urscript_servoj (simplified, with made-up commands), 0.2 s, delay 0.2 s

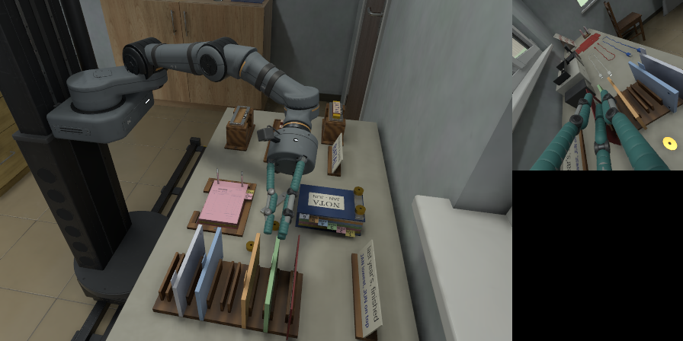R joints -35 59 70 40 -92 73 -106, 641 -394 174, -5 -90 -43, -100 1 10, 21. Torso joints 659. Base. Camera 664 -827 655, -12 77 -62, 99 17 2
servoj([-0.6024, 1.0365, 1.2301, 0.6984, -1.6008, 1.2789, -1.8460])
rq_move(213)
set_torso([0.659])
set_base([0.000, 0.000, 0.0000])

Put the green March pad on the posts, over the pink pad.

servoj([-0.5574, 1.0447, 1.2698, 0.6495, -1.5943, 1.1870, -1.7472])
